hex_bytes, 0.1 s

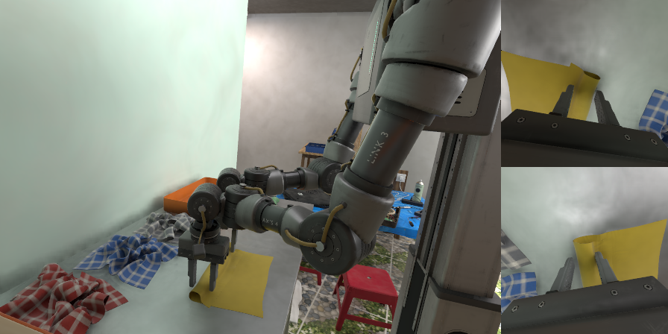R -45 424 760, 0 100 0, 98 0 -20, 40. L -83 423 577, 0 100 0, -98 0 20, 40. Base. Camera 452, 2 21 98, 100 -8 0

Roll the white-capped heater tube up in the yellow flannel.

800800800800800800A6F8007FC803800800800A6F800800800
